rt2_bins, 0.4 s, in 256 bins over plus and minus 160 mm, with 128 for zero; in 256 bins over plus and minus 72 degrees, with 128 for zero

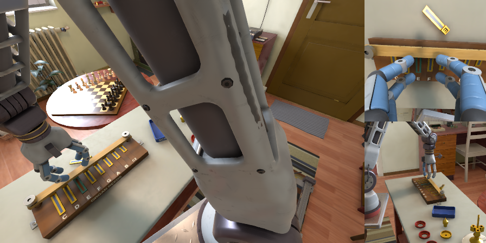R 680 309 98, -1 -1 -100, 37 -93 1, 37, tips 18 -27 146, 18 27 147, -18 27 146, -18 -27 146. Base. Camera 312 147 514, 60 -37 -71, -53 -85 0

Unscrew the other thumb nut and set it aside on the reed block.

0 107 202 127 127 127 78 179 128 128 128 128 128 128 128 128 128 128 128 128 128 128 128
